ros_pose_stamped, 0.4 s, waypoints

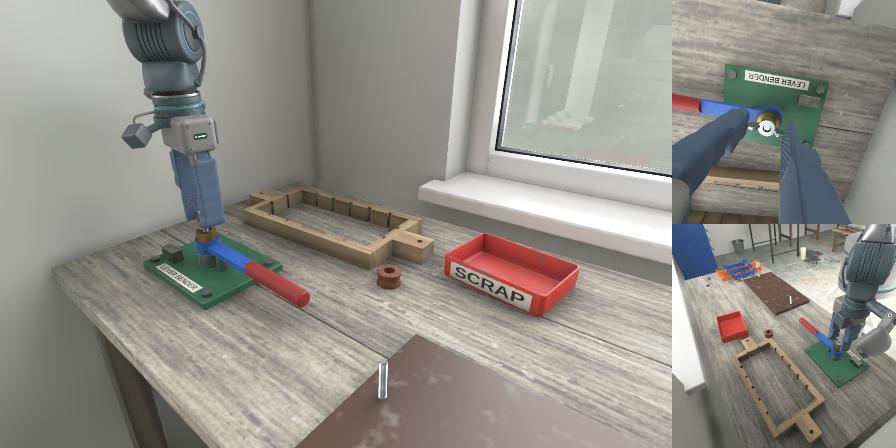R 682 149 93, 0 0 -100, 45 89 0, 44. Camera 226 -277 333, 84 36 -42, 38 -92 -3
pose: {position: {x: 0.6817, y: 0.1486, z: 0.0927}, orientation: {x: -0.232, y: -0.973, z: 0.000, w: 0.000}}
gripper: {position: 0.0436}

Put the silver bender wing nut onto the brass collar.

pose: {position: {x: 0.6928, y: 0.1328, z: 0.0900}, orientation: {x: -0.627, y: -0.779, z: -0.003, w: -0.003}}
gripper: {position: 0.0338}
